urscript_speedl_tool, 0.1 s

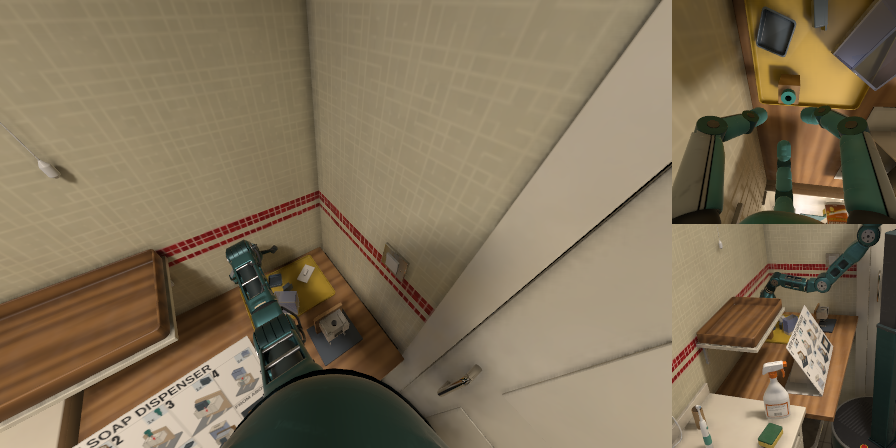R -320 734 445, -21 98 -3, 8 -2 -100, 46, tips 0 -32 153, 27 16 153, -27 16 153. Base. Camera 888, 0 71 70, 100 0 0

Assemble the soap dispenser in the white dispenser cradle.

speedl(in_tool([-0.007, 0.001, 0.038, -0.02, 0.53, -0.51]), a=5)
rq_move(175)
set_thumb([0.000, 0.000, 0.000])
set_index([0.000, 0.000, 0.000])
set_middle([0.000, 0.000, 0.000])
set_base([0.000, 0.000, 0.00])
